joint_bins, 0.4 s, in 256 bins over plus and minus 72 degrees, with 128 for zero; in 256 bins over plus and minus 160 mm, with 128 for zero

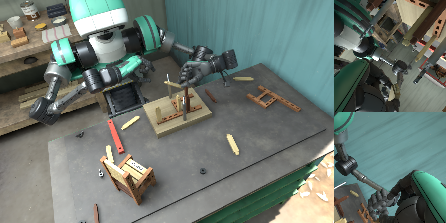R joints 92 28 -51 95 129 -62 -64, 454 88 306, 9 70 -71, -50 65 57, 15, tips 15 25 124, 15 68 126, 7 43 74, -10 40 66, -22 40 59. L joints 55 51 -13 93 139 -95 -164, 500 191 243, 40 -91 2, 86 39 33, 7, tips 15 -32 124, 16 -63 125, 7 -45 63, -10 -42 56, -22 -42 51. Torso joints 165. Base. Camera 1126 -80 843, -64 21 -74, 40 91 -9

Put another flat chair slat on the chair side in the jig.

127 122 128 116 132 122 122 41 128 128 128 128 128 128 128 128 128 128 128 128 128 128 128 116 118 142 135 120 123 131 0 128 131 129 127 126 129 128 128 128 128 128 128 128 128 128 129 128 128 128
